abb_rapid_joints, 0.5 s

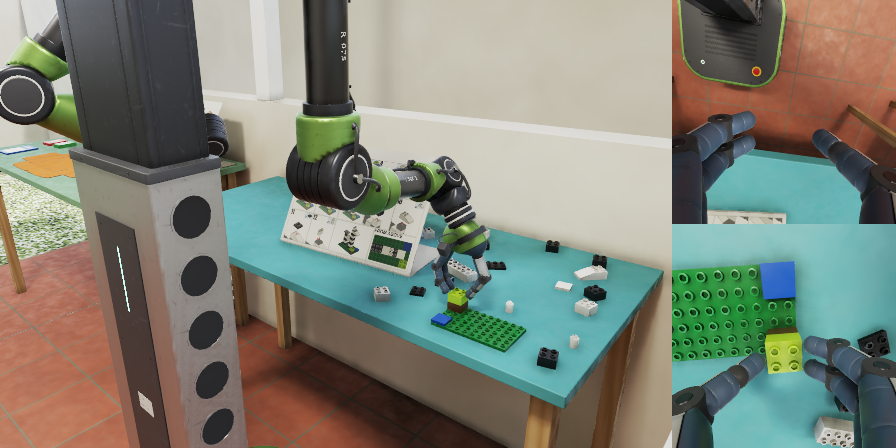R joints -3 -9 90 -38 -83 -85, 398 -264 54, 0 4 -100, -5 100 4, 33, tips 0 -25 144, 12 25 146, -12 25 147. L joints -21 -50 127 -36 -96 -63, 131 270 137, -1 0 -100, -8 100 0, 50, tips 0 34 145, 12 -33 146, -12 -33 146. Torso joints 762. Base. Camera -505 -769 581, 68 64 -35, 68 -73 -2
T_ROB_R: MoveAbsJ [-3.1,-8.5,90.1,-37.8,-83.5,-84.7], vmax, fine, tool0;
T_ROB_R: g_MoveTo 32.6;
T_ROB_R: Set_thumb [0.0,-24.8,144.0];
T_ROB_R: Set_index [11.5,25.3,146.4];
T_ROB_R: Set_middle [-11.5,24.6,146.6];
T_ROB_L: MoveAbsJ [-20.8,-50.0,127.0,-35.7,-95.7,-62.5], vmax, fine, tool0;
T_ROB_L: g_MoveTo 49.6;
T_ROB_L: Set_thumb [0.0,33.9,145.3];
T_ROB_L: Set_index [11.5,-32.7,146.4];
T_ROB_L: Set_middle [-11.5,-32.7,146.4];
Set_torso [762.2];
Set_base [0.0,0.0,0.0];

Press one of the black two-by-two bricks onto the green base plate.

T_ROB_R: MoveAbsJ [4.7,-11.7,99.1,-37.7,-81.9,-96.1], vmax, fine, tool0;
T_ROB_R: g_MoveTo 49.5;
T_ROB_R: Set_thumb [0.0,-33.9,145.1];
T_ROB_R: Set_index [11.5,33.3,146.4];
T_ROB_R: Set_middle [-11.5,32.6,146.5];
T_ROB_L: MoveAbsJ [-20.9,-50.0,127.0,-35.7,-95.8,-62.4], vmax, fine, tool0;
T_ROB_L: g_MoveTo 49.7;
T_ROB_L: Set_thumb [0.0,34.2,145.4];
T_ROB_L: Set_index [11.5,-32.6,146.5];
T_ROB_L: Set_middle [-11.5,-32.6,146.5];
